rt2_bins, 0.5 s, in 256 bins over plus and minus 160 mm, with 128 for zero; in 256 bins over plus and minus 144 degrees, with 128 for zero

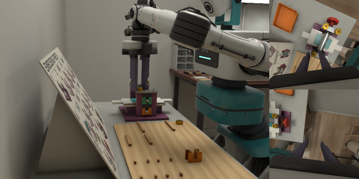R 314 -326 991, 0 0 -100, 1 -100 0, 60. L 406 27 922, 0 0 -100, -86 -51 0, 38. Base. Camera 602 976 1122, -18 -96 -21, -98 18 2

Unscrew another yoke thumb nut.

0 128 128 128 128 128 128 136 128 128 128 128 128 134 255 128 128 128
